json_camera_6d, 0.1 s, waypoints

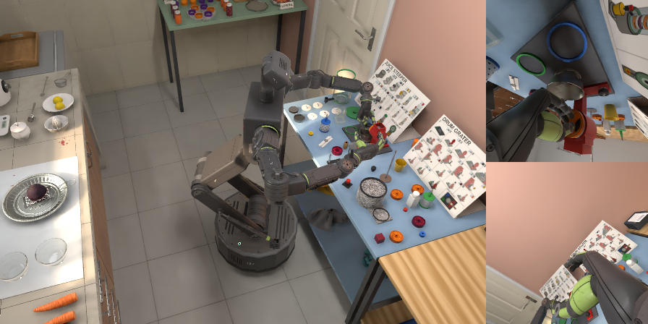R 522 -113 1716, 14 -72 68, 99 11 -9, 75, tips 15 2 124, 24 92 125, 7 92 125, -10 40 66, -21 40 59. L 697 -190 2203, 29 71 -65, 49 -69 -53, 3, tips 15 -39 124, 24 -57 126, 7 -56 126, -10 -40 66, -22 -39 60. Base. Camera 1569, 0 -69 -72
{"right": {"position": [0.522, -0.113, 1.716], "rotation": [0.006, -0.687, -0.727, 0.990, 0.109, -0.095], "gripper": 0.075, "thumb": [0.015, 0.002, 0.124], "index": [0.024, 0.092, 0.125], "middle": [0.007, 0.092, 0.125], "ring": [-0.010, 0.040, 0.066], "little": [-0.021, 0.040, 0.059]}, "left": {"position": [0.697, -0.190, 2.203], "rotation": [0.821, 0.167, 0.545, 0.494, -0.687, -0.533], "gripper": 0.003, "thumb": [0.015, -0.039, 0.124], "index": [0.024, -0.057, 0.126], "middle": [0.007, -0.056, 0.126], "ring": [-0.010, -0.040, 0.066], "little": [-0.022, -0.039, 0.060]}, "base": [0.000, 0.000, 0.000]}

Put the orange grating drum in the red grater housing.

{"right": {"position": [0.522, -0.114, 1.716], "rotation": [0.013, -0.694, -0.720, 0.989, 0.115, -0.092], "gripper": 0.075, "thumb": [0.015, 0.002, 0.125], "index": [0.024, 0.092, 0.125], "middle": [0.006, 0.092, 0.125], "ring": [-0.010, 0.041, 0.065], "little": [-0.021, 0.040, 0.060]}, "left": {"position": [0.698, -0.190, 2.203], "rotation": [0.821, 0.172, 0.544, 0.493, -0.692, -0.526], "gripper": 0.011, "thumb": [0.015, -0.030, 0.124], "index": [0.024, -0.063, 0.126], "middle": [0.007, -0.064, 0.126], "ring": [-0.010, -0.040, 0.066], "little": [-0.021, -0.039, 0.060]}, "base": [0.000, 0.000, 0.000]}
